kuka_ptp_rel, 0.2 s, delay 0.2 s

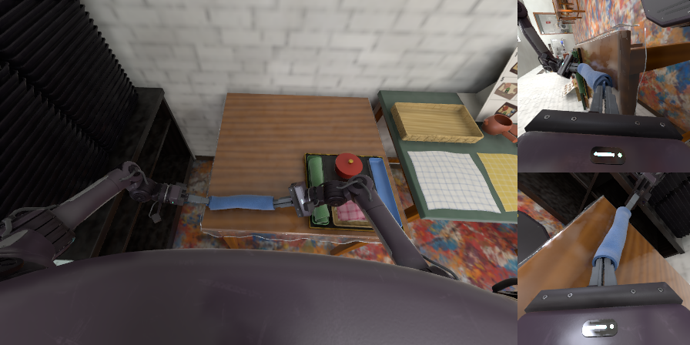R joints 7 23 -20 75 -73 -4 127, 396 -45 730, 0 85 -53, 70 37 60, 3. L joints 25 45 -50 53 -72 43 60, 393 214 727, 0 -93 -38, 17 37 -91, 4. Torso joints 738. Base. Head 3 60. Camera 121 4 1432, 50 2 -87, 5 -100 0

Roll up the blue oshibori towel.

R: GRIP(6.7)
L: GRIP(4.2)
